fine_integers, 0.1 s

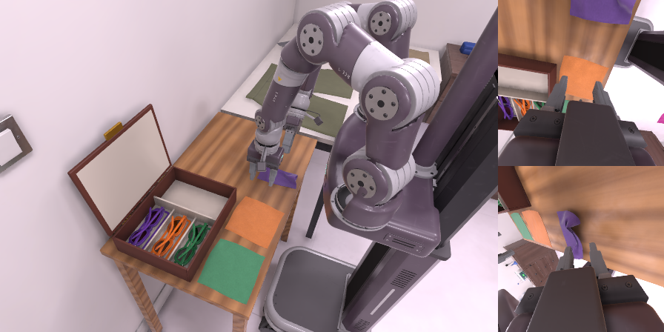R 310 -185 69, 0 61 -79, 0 -79 -61, 33. L 324 49 136, 1 0 -100, -100 0 -1, 50. Base. Camera 160 667 813, 23 -67 -70, -93 -37 5
31000,-18459,6857,-24853,54,1,3263,32425,4880,13626,-22139,22204,-56,5046,0,0,0

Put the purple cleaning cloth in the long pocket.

30967,-19011,7069,-24861,54,8,3263,31585,1134,12453,-22177,22255,-145,5046,-9,2,-1
